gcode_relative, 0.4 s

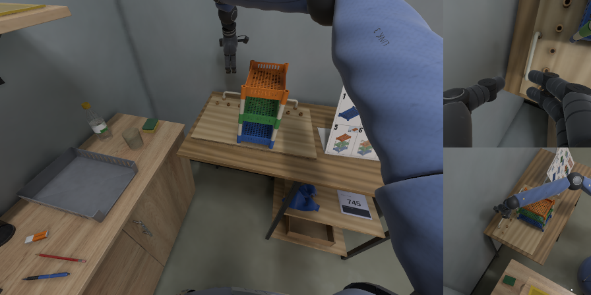R 1109 -108 235, 34 -13 -93, -92 14 -36, 35, tips 0 -31 176, 15 27 178, -15 27 178. Base. Camera 139 -8 628, 69 -3 -72, -5 -100 0

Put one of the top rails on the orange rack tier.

G91 G1 X2.2 Y-8.2 Z-71.8 A3.7 B0.3 C-5.2 S15.8
M100 (thumb) 0.0 7.4 -2.0
M100 (index) 0.0 -5.4 -1.3
M100 (middle) 0.0 -5.2 -1.3
